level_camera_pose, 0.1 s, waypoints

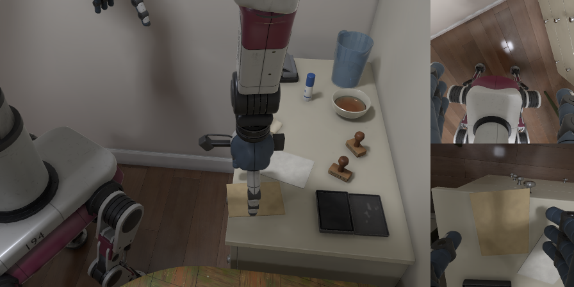R 53 641 508, 0 100 0, -4 0 100, 99, tips 0 -59 145, 23 58 146, 0 58 146, -23 57 147. L -246 500 959, 0 100 0, 81 0 -59, 126, tips 0 76 145, 23 -74 147, 0 -74 147, -23 -74 147. Camera 694, -2 72 70, 100 3 0
R513660377500600500496500600099t500500500i500500500m500500500r500500500 L439625490500600500581500441126t500500500i500500500m500500500r500500500

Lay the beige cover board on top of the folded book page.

R513668377500600500496500600100m500499501r500501501
